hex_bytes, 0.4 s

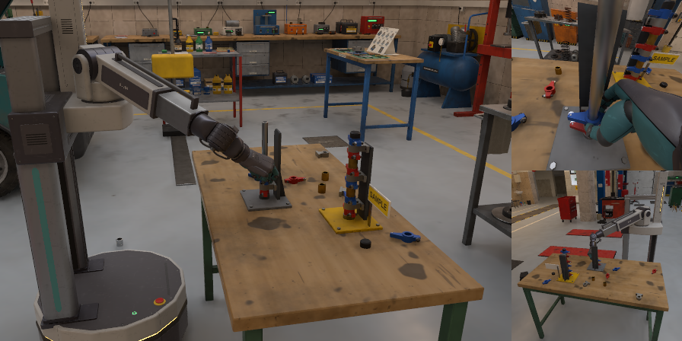R 30 555 1448, 10 86 50, 98 -1 -19, 25, tips 15 27 122, 22 67 123, 7 67 122, -8 29 64, -17 31 56. Base. Camera 637, 0 34 94, 100 0 0

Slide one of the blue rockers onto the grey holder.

7F77FF80B800800800BDA7EE6F18598138CB832808854814800800800800800800800800800
